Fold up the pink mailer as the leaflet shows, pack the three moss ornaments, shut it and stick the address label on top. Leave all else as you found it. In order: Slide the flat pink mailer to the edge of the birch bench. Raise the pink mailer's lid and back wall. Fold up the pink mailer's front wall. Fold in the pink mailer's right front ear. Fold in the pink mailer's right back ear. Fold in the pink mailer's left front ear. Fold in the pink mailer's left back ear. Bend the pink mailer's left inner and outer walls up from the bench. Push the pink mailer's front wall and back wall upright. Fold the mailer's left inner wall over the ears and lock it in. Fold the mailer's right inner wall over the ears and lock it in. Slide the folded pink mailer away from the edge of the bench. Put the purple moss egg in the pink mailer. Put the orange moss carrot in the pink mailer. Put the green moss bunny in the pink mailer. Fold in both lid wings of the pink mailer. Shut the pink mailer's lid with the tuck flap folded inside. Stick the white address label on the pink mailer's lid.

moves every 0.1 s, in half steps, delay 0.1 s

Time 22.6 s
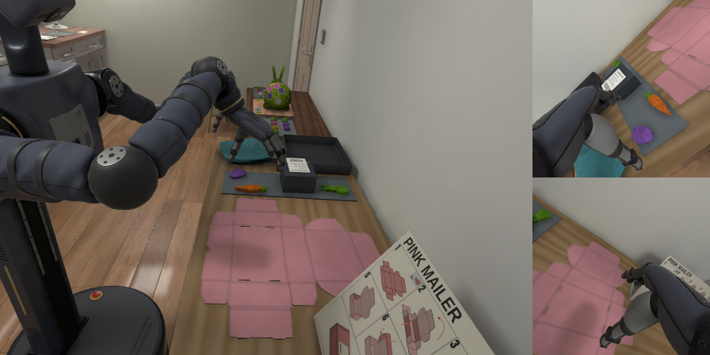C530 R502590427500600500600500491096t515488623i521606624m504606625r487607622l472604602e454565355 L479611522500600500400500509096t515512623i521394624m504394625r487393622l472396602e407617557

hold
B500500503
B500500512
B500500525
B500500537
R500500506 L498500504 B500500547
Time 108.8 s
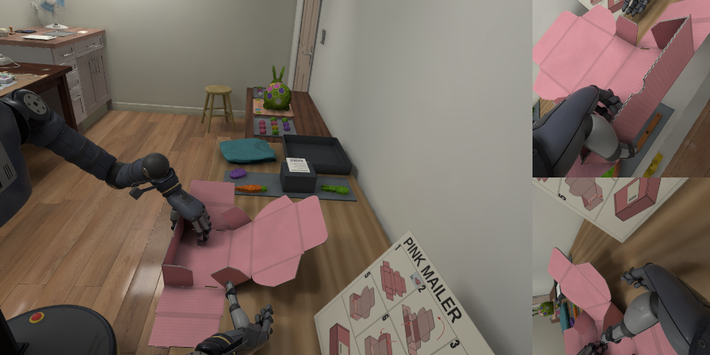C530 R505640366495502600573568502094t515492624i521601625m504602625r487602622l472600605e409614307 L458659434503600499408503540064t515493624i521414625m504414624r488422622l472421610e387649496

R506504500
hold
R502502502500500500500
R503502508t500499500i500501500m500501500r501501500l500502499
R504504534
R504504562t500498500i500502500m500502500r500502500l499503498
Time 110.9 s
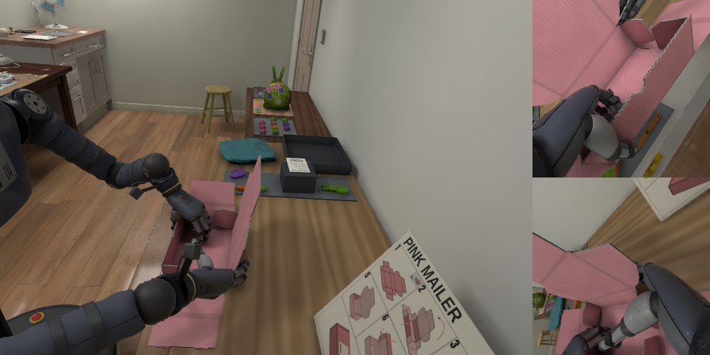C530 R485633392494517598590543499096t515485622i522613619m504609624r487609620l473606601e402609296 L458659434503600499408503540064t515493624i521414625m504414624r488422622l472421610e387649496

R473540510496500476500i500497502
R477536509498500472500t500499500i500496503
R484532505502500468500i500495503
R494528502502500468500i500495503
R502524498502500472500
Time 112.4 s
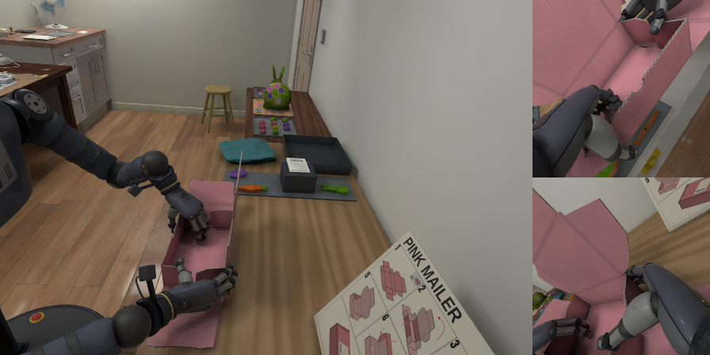C530 R478646394503520598600505496096t519484621i521608623m504610624r488610620l472606601e390630298 L456656435500600500408500540074t515496624i521408625m504407625r488410622l472408608e388648496

Rt496510503i500495502m500497501 L497410510m500503500
Rt496512503i500494502m500497501 L499416510i500502500
Rt495509502i500496501 L500448506
R500506504t494506502i500497501m500498501r500499500l500500501
Rt494501501m500501500r500501500
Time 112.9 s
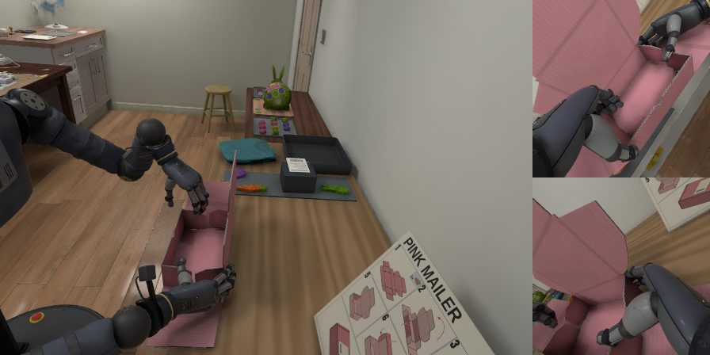C530 R478647394502521598600505496096t521492623i521604625m504607624r488604621l473602603e390630298 L455635437499600501408499540072t515496624i521410625m504410626r488410622l472408608e398640495

Rt495499501m500498501r500497500l500498502
Rt496499500r500496500l500497502
Lt500502501i500498501r500501500
R500502502t496504501i500495501m500495500r500494500l500496502 Lt500507501i501493501m500495500r500516497l501507502
Lt500512500i502489500m501490500r501541479l504534499
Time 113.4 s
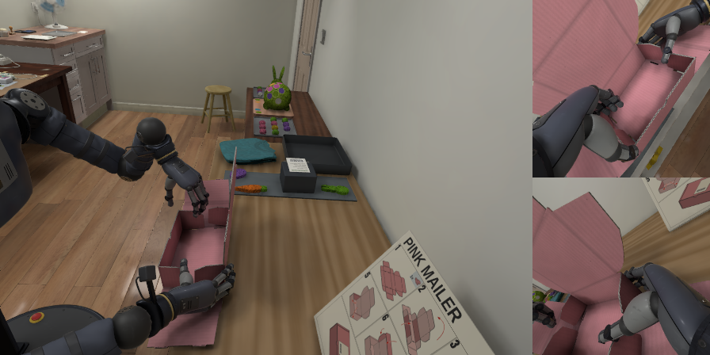C530 R478647394502521598600504497096t519492624i521604625m504605626r488600621l473599605e390631298 L455635437498600501408498540072t515496624i521409626m504410626r488410622l472408608e398640494

Rm500496500 Lt500513498i502490499m502486500r502548455l507552478
Ri500498500m500498500l500498501 Lt500509498i502491498m502488500r502532451l506543456
Rr500498501 Lr501512468l502520457
Rt499501500 Lr501501489l500501472
Ri500499500m500499500 Lt500501500r501500498l500499492
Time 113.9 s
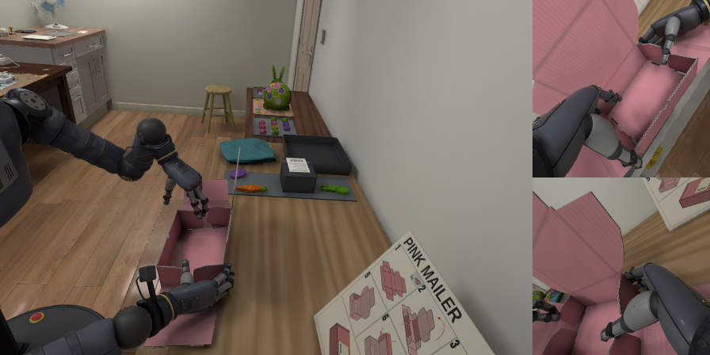C530 R478647394502521598600504497089t516495625i521599625m504600625r488596621l473596607e390631299 L455636437498600501408498540096t515511623i524395624m506394626r490460572l479463571e398640494

Rt499501500r500499500 Lr500500498l501500498
Lr500499496l500500497
Rt499494498i500509498m500509499r500508499l499503498 Ll500499497
Rt500490497i500510498r500515499l499511494 Lr500500498
Rt500490496i500510497m500509498r500514498l500509495 Lr500500499
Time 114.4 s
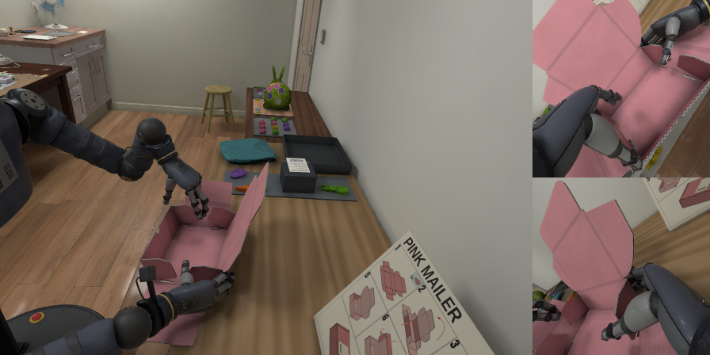C530 R478647394502521598600504497090t515495625i521599625m504600625r488595622l473596607e390631299 L455636437498600501408498540096t515512623i524394624m506393626r490460567l479461560e398640494

Ri501505498m500504499
Rt500497499i501503499r500503499
hold
Ri500499500
hold
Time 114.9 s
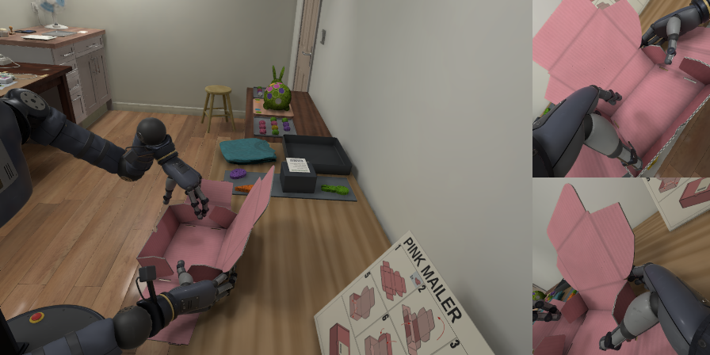C530 R478647394502521598600504497096t515485622i521611622m504609624r488610620l473602604e390631299 L455636437498600501408498540096t515512623i524394624m506393626r490460566l479461560e398640494

hold
hold
L505502492500514498500t500499500i500501500m500501499
L509506485502530494500t500494502i500503501m500503500r500500499l500500499
R502500500 L511508481504538494500t500498501i500502501m500502500r499500500
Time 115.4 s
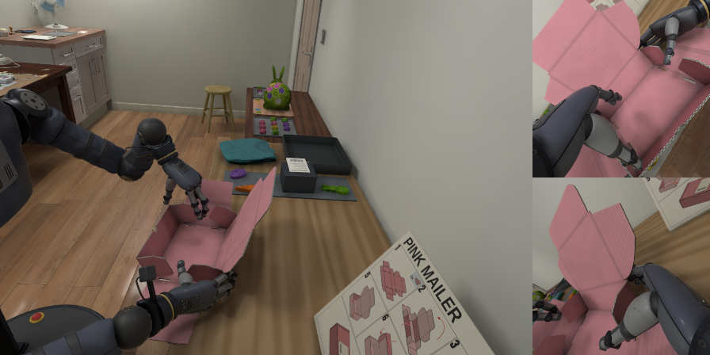C530 R478647394502521598600504497096t515485622i521609622m504610624r488610620l473602603e390631299 L455636436499600501410499544096t515512623i524394624m506394626r490460566l479461560e398640495

L511508481504538494500m500502500r500500501
R502500500 L511508483503536492500r500500501
R502500498 L509508483503536492500t500499500i500501500m500499500l501500500
L509508483502536494500i500501500m500501500
R502500500 L511508483502536494500t500498500i500501500m500502500e507498492
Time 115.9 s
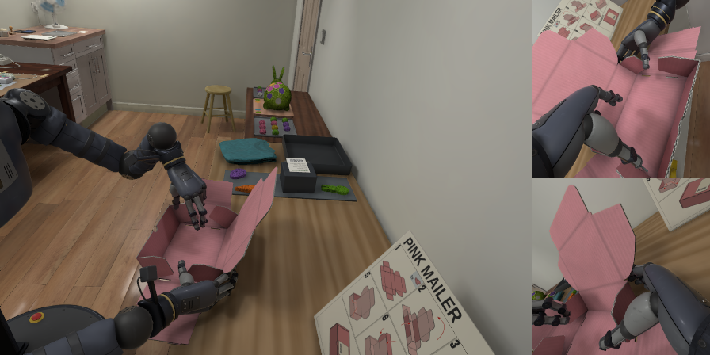C530 R478647394502521598600504497096t515485622i521609622m504610624r488610620l473602603e390631299 L459638431506600504431501573096t515509624i524398625m506396625r490460566l478461559e399638495

L511508481502536494500t500495501m500503500r500500499
R502500500 L509508481502536494500t500498501m500503500
L509506483502536494500t500496501i500495499
R502498500 L511506483503536492500t500492501i500497499m500503500r500500498l500500499
L511508483503536492500t500501500i500497499m500501500r500500501l500500501
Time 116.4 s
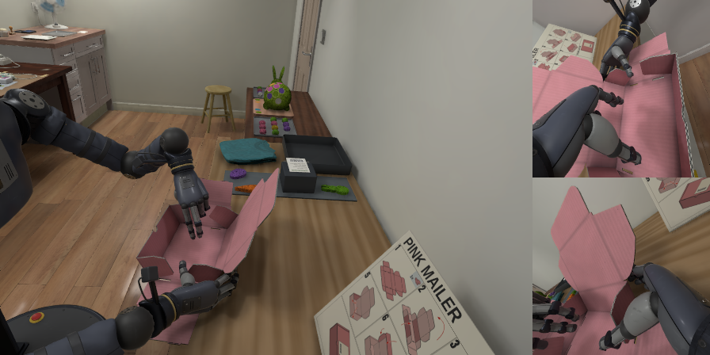C530 R479647394502521598600504497096t515485622i521609622m504610624r488610620l473602604e390631299 L462640426513599504461502592090t515506625i523402627m506399625r490460566l479461559e402636493

R502500500 L509510483502538494500t500495501i500501500m500504500r500500499l500500499
L509508483504538494500t500504499i500501499m500501500r500500501l500500501
R502500500 L511508483504536494500t500498500i500501500m500502500
L515512483502536494500t500489501i500505501m500506500r500499498l500500499
L517518483502534494500t500501500i500501500m500502500r500500501l500500501
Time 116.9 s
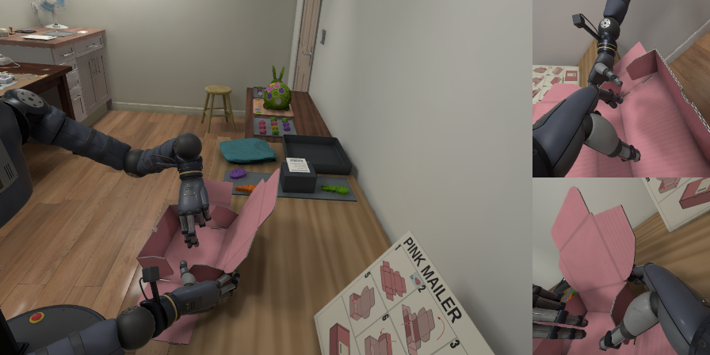C530 R479647394502521598600504497096t515485622i521609622m504610624r488610620l473602603e390632300 L465642421520598501495500600086t515502625i523401626m506403625r490460566l479461559e406633490

R502500500 L525532486502528494500t500496500i500504500m500504500r500500499l500500499
L533546488502518496500t500507498i501499499m500497500r500500501l500500501
L537556492500508498500t500501500i500499500m501500500
R502500500 L536552496t500505499i500499500m500497500r500500501
R512500503500498500500 L532534496
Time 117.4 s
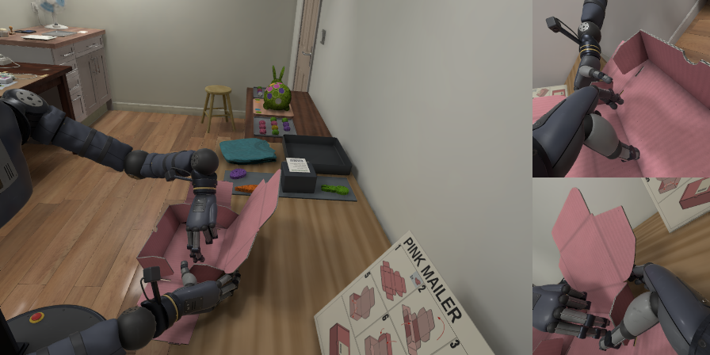C530 R480647394502521598600504497096t515485622i521609622m504610624r488610620l473602604e390632300 L473653417524597498517498598082t515501625i524403626m506405625r490460566l478461559e409631484

R520498503500494500500 L528512498
R524500504500494500500 L526500500500498498500
R524500504500494500500 L524498502500496500500
R522500505500494500500 L524500506500492500500
R524500506500494500500 L524500506500490500500
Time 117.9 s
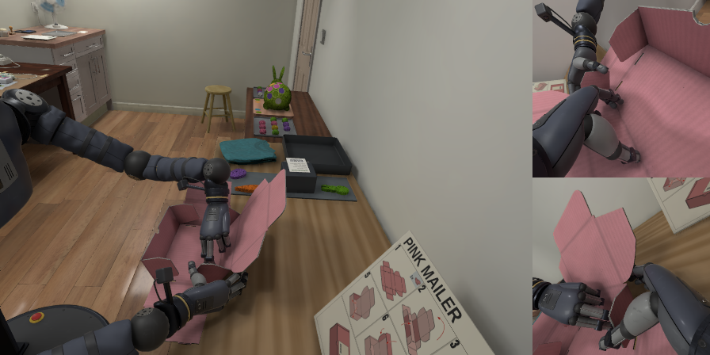C530 R485647395498521598600504501096t515485622i521609622m504610624r488610620l473602603e393635305 L481657417524597498516498599085t515503625i523404626m506403625r490460566l478461560e412628479

R524500504500494500500 L524500506500492500500
R524498504500494500500 L524500506500492498500
R524500504500494500500 L524500506500490498500
R520500505500494500500 L522498505500492500500
R512500505 L514498503500496500500
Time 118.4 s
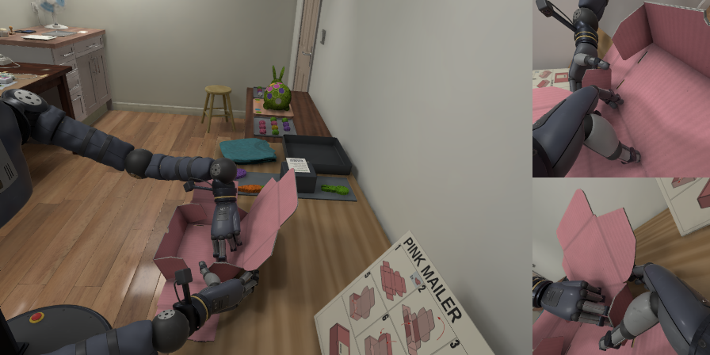C530 R491647396492520598600504507096t515485622i521609622m504610624r488610620l473602603e398637313 L488657419524597500507498600085t515503625i523404626m506403625r490460566l478461560e413626477

Ri500499501 L504500500500498500500
hold
L498500500
R500500500
hold
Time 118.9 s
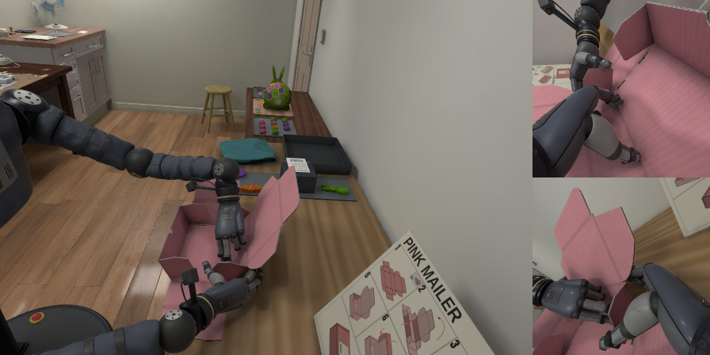C530 R492647397490520597600504509096t515485622i521609623m504610624r488610620l473602603e400636315 L490657419524597500505498600085t515503625i523404626m506403625r490460566l478461560e414625477

R498498500
R496496500
R496496500
R498498500
hold
Ri500500499
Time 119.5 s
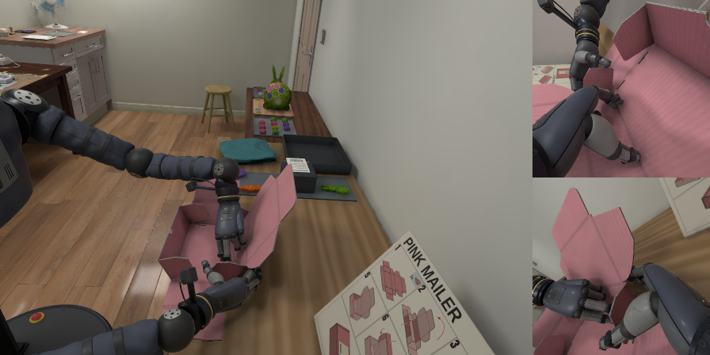C530 R492647396490520597600505509096t515485622i521608623m504610624r488610620l473602603e400636314 L490657419524597500505498600085t515503625i523404626m506403625r490460566l478461560e414625477

L494494500m501500500
L470468500
Ri500501500 L444438500500498500500i500498500m501500500
L438426504498492498500t500496501i500501500m499502500r500500499l501500499
L443432508494484498500t500499500m499501500r499500500l501500500
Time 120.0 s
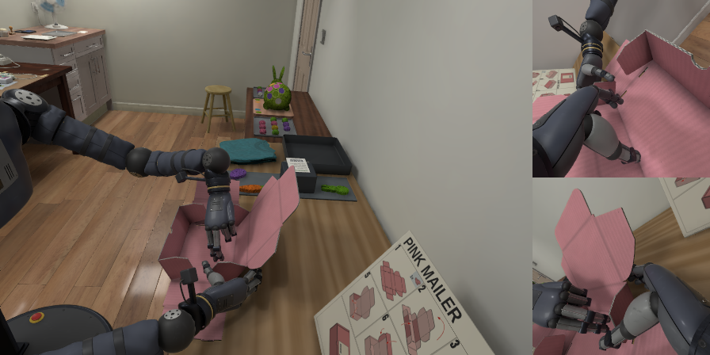C530 R492647396490520597600504509096t515485622i521609622m504610624r488610620l473602603e400636314 L482648419525597501504498600086t515503625i523403626m507403625r490460566l478461560e412627481

L453456513490474497500t500495501m499503500r500500499
L463478518488466497500t500500499m500501500r500500501
L467492520488464497500t500497500m500503500r501500500
L469496518488466495500t500491501i500504501m500506500r500500497l500500498
L469498518488466495500t500499500i500499500m500501500r499500500l500501500
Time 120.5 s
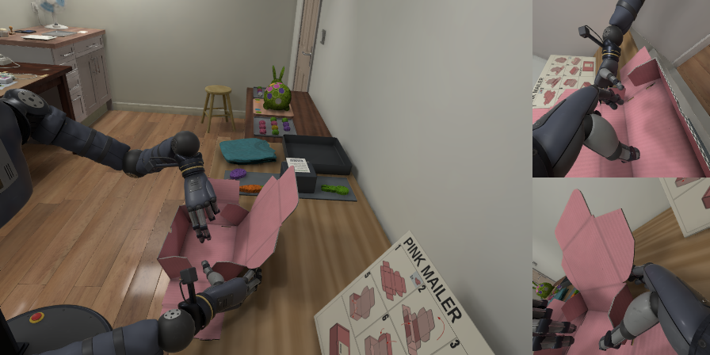C530 R492647396490520597600504509096t515485622i521609623m504610624r488610620l473603603e400636314 L470639423529596499476508597079t515499625i523405626m506406625r490460566l479461559e404634492

L469498518488464495500t500494500i500502500m500503500r500500499l500500499
L469496518488464495500t500505499i500499499m500497500r500500502l500500501
L469496516488466495500t500503499i500501499m500499500
L471498516488466495500t500502500i500497500m500499500r500500501
L471498518488464497500t500501500i500502500m500501500
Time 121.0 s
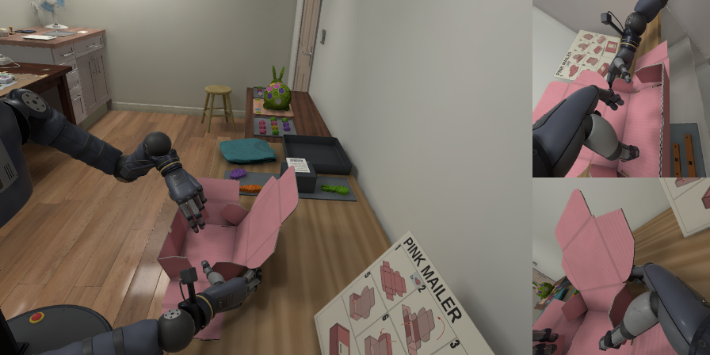C530 R492647396490520597600504509096t515485622i521609623m504610624r488610620l473603603e400636314 L462638428534594498446521582076t515498625i523407626m506408625r490460566l479461559e393643497

L469498518488464497500t500497500i500502500m500502500e462534495
Rl499502498 L469498518488466495500t500499500i500501500
L469498516490466495500t500500499
L471498516490464495500t500494500i500503500m500505500r500500498l500500499
Rl499504497 L471498516488464495500t499500500i500502500m500501500r499500500l501500500
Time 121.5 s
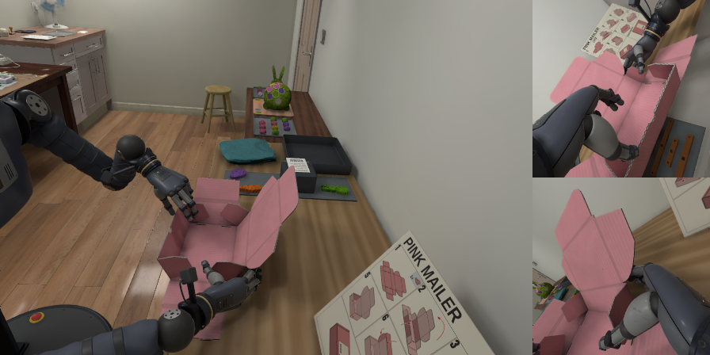C530 R492647396490520597600504509096t515485622i521609623m504610624r488610620l473602603e400636314 L453638433538592500424532556074t515497624i523406626m506409625r490460566l479461559e383652497

L471498516488468495500i500503500r500500501
L481498511494480498500t500503500r500500501l500500501
hold
hold
hold
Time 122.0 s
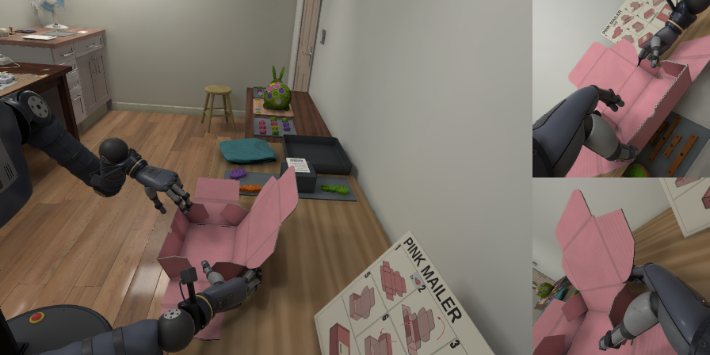C530 R492647396490520597600504509096t515485622i521609623m504610624r488610620l473603603e400636314 L449637436541591502415537538072t515496625i523410626m506411625r490460566l478461560e376657493

hold
L513522509500504500500
Rl500502499 L529546518500506500500
L533560518500506500500
L532562508
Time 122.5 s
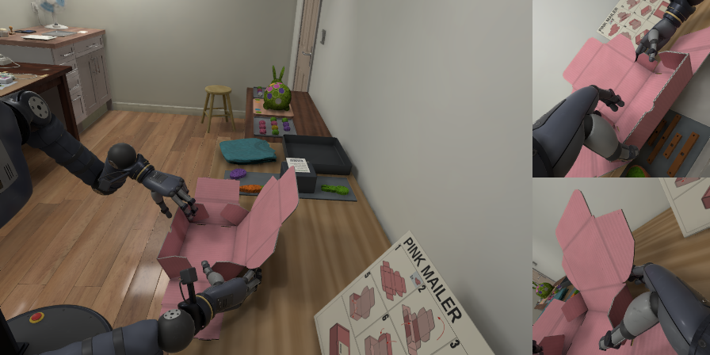C530 R492647396490520597600504509096t515485622i521609623m504610624r488610620l473604602e400636314 L453644438541591501416537540072t515496625i523410626m506411625r490460566l478461560e373657496

Rl499503498 L530564502
L528564500
L524554500500500502500
Rl499503498 L518542499500500504500
L512528499499500508500
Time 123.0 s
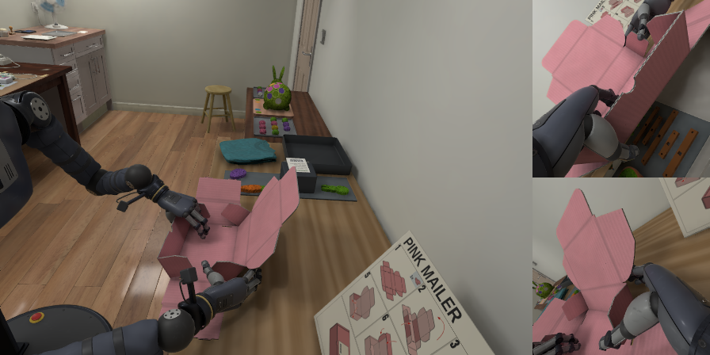C530 R492647396490520597600504509096t515485622i521609623m504610624r488610620l472606601e400636314 L460660439539592500416536541072t515497625i523410626m506411625r490460566l478461560e367659498

L508518499501500512500
L504512500501500518500i501499500m500501500
Rl500501499 L502510502502500524500t500495500i501502500m500504500r500500499l501500499
L504510500502500528500t500489500i501506500m500507500r500500497l501500497
L504512500502500530500t501484500i500509501m500510500
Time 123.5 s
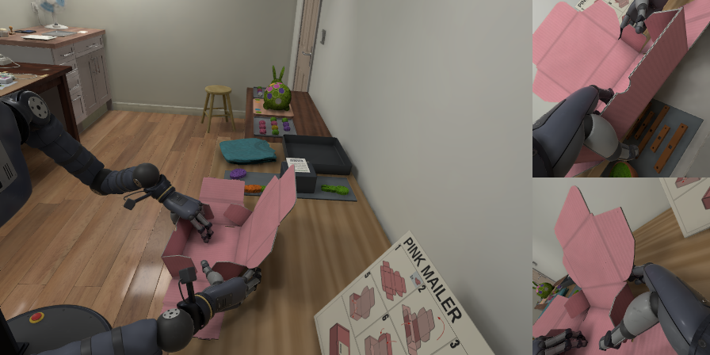C530 R492647396491520597600504509096t515485622i521609623m504610624r488610620l472607601e400636314 L461661438528596499413526541072t515495625i523407625m506409625r490460566l479461559e372657496

Rl499503498 L502512502504500532500t500491500i500506501m500508500r500500497
L502514502504500532500t500495499i500508500m500509500r500500497l501500497
L500516502504500532500t499501500
L500516502506500532500t500502500i501507500r500500497
Rl500501499 L496520502504500524500t500503500r500499498l500499499
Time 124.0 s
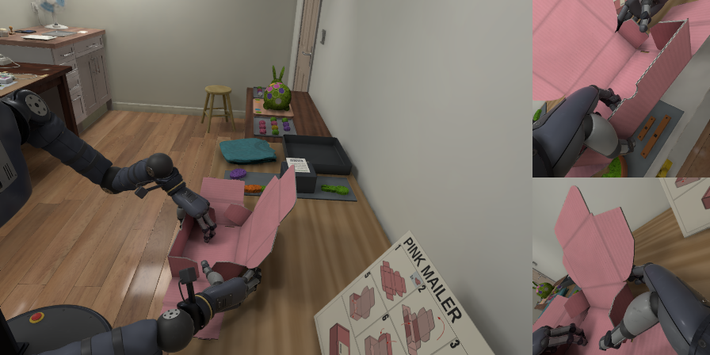C530 R492647396491520597600504509096t515485622i521609623m504610624r488610620l472607600e400636314 L462659438507600499409507541059t516484624i523410625m506412624r490460561l479461555e383653493

L494522504
Lt500502500i501505501m501506501r500499501l500499501
Rl499503498 Lt499502500r500499502l500500502
R500500502t500498499i500502499m500502499r500502499 Li501504500m500505501r500500503
R489494507497506510500 Lt500502500l500501502
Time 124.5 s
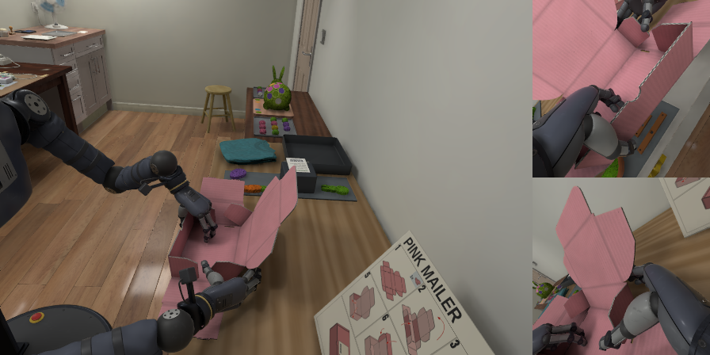C530 R492647396491520597600504509096t515485622i521609623m504610624r488610620l472606601e400636314 L462659438503600499409503541061t515488624i523411625m506413624r490459561l479460555e386652492

R479486513497514522500t500496498i500504498m500503498r500503498l500504497 Lr500500502l500501502
R475482514498518524500t500497498i500504497e510426443 Lt500501500
R475484514498516524500t500499499i501502498m500501499r500501500 Lr500500502
R475490510499514518500t500498499i501502498m500502499r500502499l499504497e517416461 Ll500500501
R473496508499510510500e506448474
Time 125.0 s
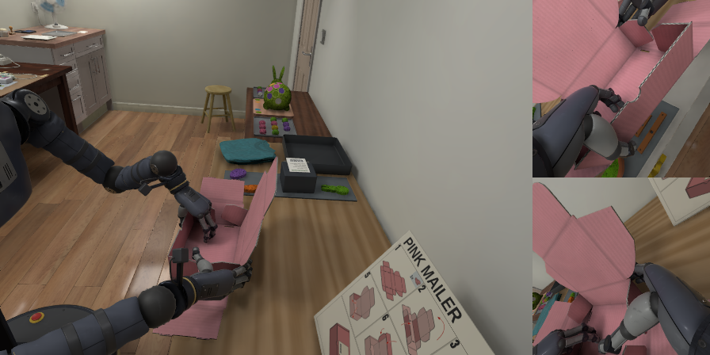C530 R486643399500522598597522495096t515482620i521614619m504613622r487613618l473608599e402621303 L462659438503600499409503541062t515489624i524412625m506413624r491459564l479461558e386652492

R471498508500506504500e491486483
R474506506501504492500e476528492
R474518506501502480500i500499501
R482524503500500472500
R494522502498500470500
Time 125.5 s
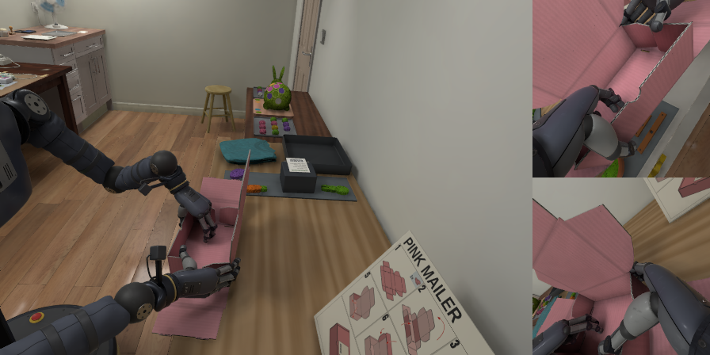C530 R478644401506521598599515491096t515480619i521616618m504614621r488615617l472610598e397622299 L462659438503600499409503541062t515490624i524412625m506414624r491459565l478461558e386652492

R500516502497500480500i500498502
Rt496500499i501497502 Lt500506500i500498501m500497501
Rt492500499i501496502 Lt500503500i500501501m500500501r500500501l501500501
Rt490500499 Lt500506500i500498501m500496502
Rt488499499i501496502l500501499 Li500498500m500496501
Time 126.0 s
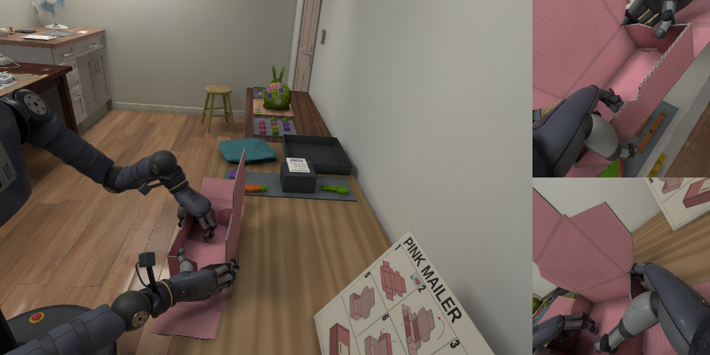C530 R478646400508520598600503491096t522482619i520614619m504614621r488615617l472611598e394629300 L462659438502600499409503541066t515493624i524412625m506413624r491460565l479461559e386652492

Rt487498498
Rt486498498 L500514502i500498500m501495501
Rt486498498i502497501 L502500502
Rt486498498l499503498 L496484502m501496502
Rt486499498 L488466503m500495502
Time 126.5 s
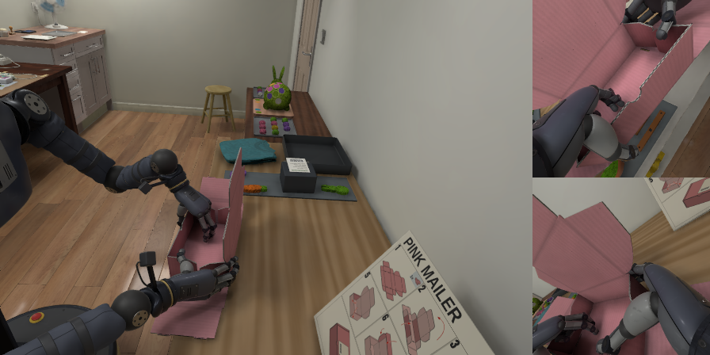C530 R478646401508520598600504491096t517480619i522612621m504614621r488615617l472609599e394628300 L462658438500600500409500541071t515496624i524410625m507411625r491459566l479461559e387651492

L488444505i500501500m500497501
Ri499500500 L493428508m500502500
R502512498t490502500i499501500 L497422510m500503499
Rl500499500 L499422512
Rt490503500 L499448508
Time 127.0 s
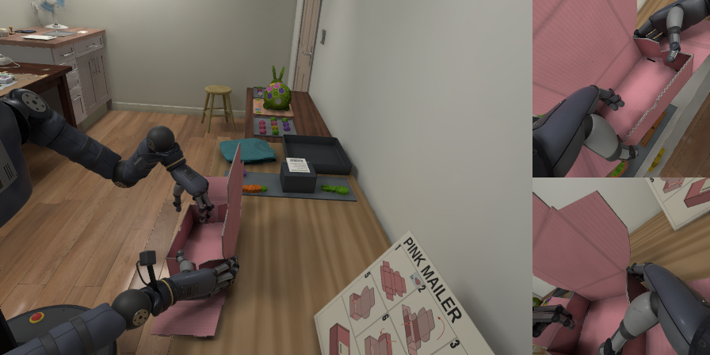C530 R478645401508520598600503491096t514478618i522612620m504614621r488615617l471612597e394629300 L459642440499600500409499541072t515496624i524410625m507409626r491459566l479461559e394645492

Rt490504500 L500482502
Ri499500500
Rt490504500l500500501 L502502500
hold
Ri500499500
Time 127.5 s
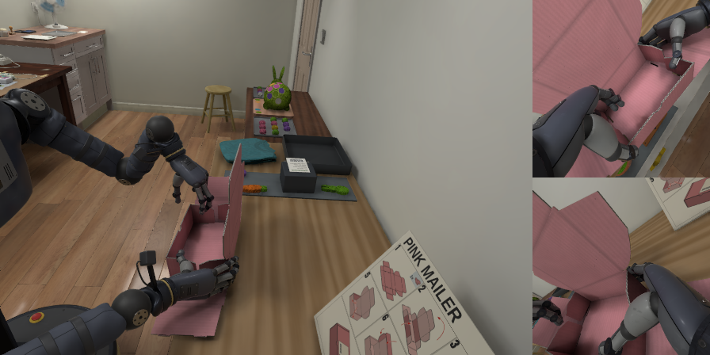C530 R478645401508520598600504491096t515480618i521614620m504614621r488615617l471612597e394628300 L459635441499600500409499541071t515496624i524410625m507410625r491459566l479461559e397642492

Rt490503500 L505494508498504498500t500498500i500501500m500501500
L516480525490516493500t500493500i500503500m500503500r499500499l500500499
Rl500501499 L525470542485524489500t500498500i500501500m500501500r499500500l500500501
L529466548483526487500t500490500i500505500m500505499r500500499l500500499
Rt490502500 L529466548481526485500t500499500i500501500m500501500r500500501l500500501
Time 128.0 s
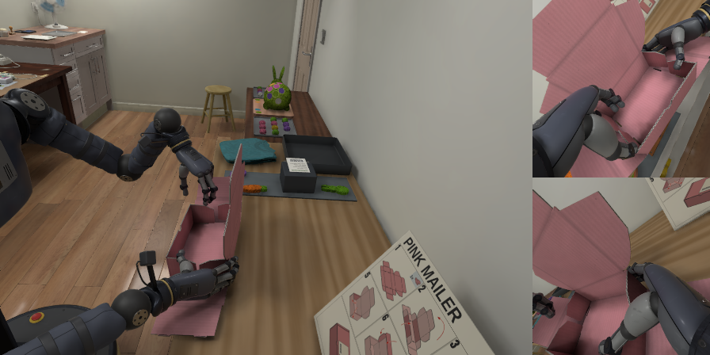C530 R478645401508521598600504491096t515481619i521613620m504614621r488615617l472611598e394628300 L463630447504600492415508552066t515492624i524412625m507412625r490460565l479461559e396641496

Ri500499500 L529466546481526485500t500494500i500503500m500503500r500500499l500500499
L527470548483526487500t500502500m500502500r500500501l500500501
L525478550483526487500i500502500
L520488553481524487500t499500500i500501500m500501500
L516498557481524487500t500494500i500502500m500502500r500500499l500500499
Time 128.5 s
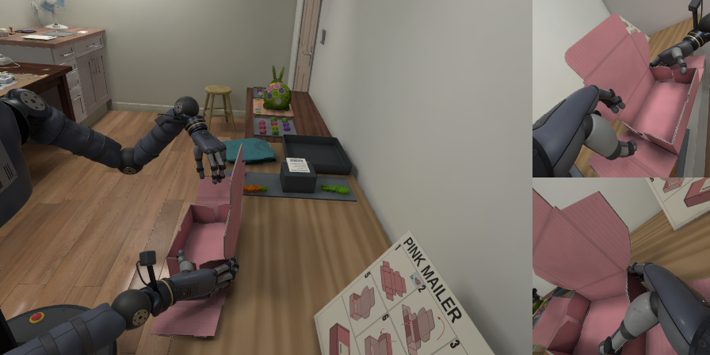C530 R477645401508521598600504491096t515480619i521613620m504614621r488615617l472610598e394628300 L470622460514595473433529569059t515489625i523416625m507416625r490460566l479461560e395638503

L512508559483526487500t500500499i501500500m500500501r500501500l501500500e491502509
Ri501500500 L508516561483526487500t501493500i500504500m500504500r500500499l500500499e493502508
L506522561483526487500t500501500i500502500m500502500r500500501l500500501
L506526563483526487500t500496500r500499500l500501500
L506526565483526487500t500489499i500506500m500505499r500500498l500500498
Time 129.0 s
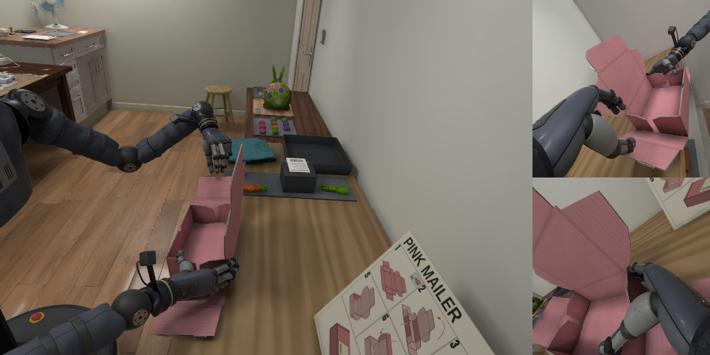C530 R477645401508521598600504491096t515480619i522613619m504614621r488615617l472610598e394628300 L472625476516587453457549575051t515485624i524419625m507419625r490460566l478461559e392638506

Rt491504500i499500501 L506524563483526487500t500499500i500501500m500501500r499500500l501500500
L508528561485526487500t500493499i500505499m500505499r500500499l500499499
L508538559485524487500t500505501i500501500m500502501r500500501l500500501
L505552544487520489500l500500501
Ri500498501 L501570518r500500501
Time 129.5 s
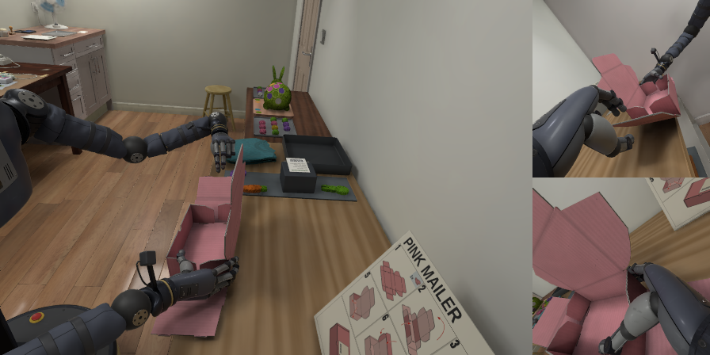C530 R478645401508521598600504491096t515481619i521615620m504614621r488615617l472610598e394628300 L473633492514575436482566573042t515480624i524423625m507423625r490460565l478461559e397630509

Rt490502500 L500580496500504498500t500502500
Ri500498501 L501586488
Rt490501500 L501564480500500500500t500502500i500498500m500497500
Ri500498500 L500516466496498500500
Ri500497500 L499476452494500500500t500505500i500496500m500495500
